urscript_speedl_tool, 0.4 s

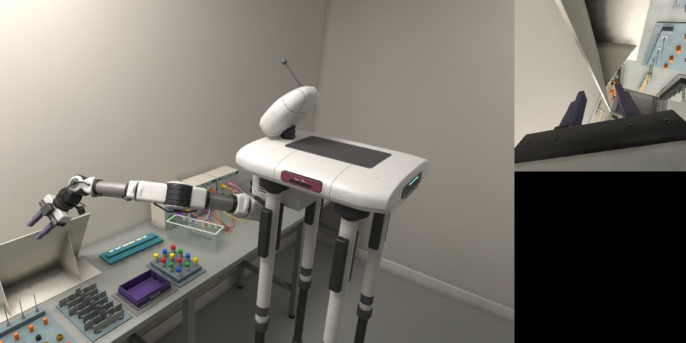R -740 688 1136, -68 69 -24, 69 49 -54, 50. Base. Camera 966, 2 35 94, 100 -6 0

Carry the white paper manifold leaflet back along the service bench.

speedl(in_tool([0.048, 0.004, 0.069, 0.00, 0.00, 0.00]), a=5)
rq_move(138)
set_base([0.000, 0.000, 0.000])
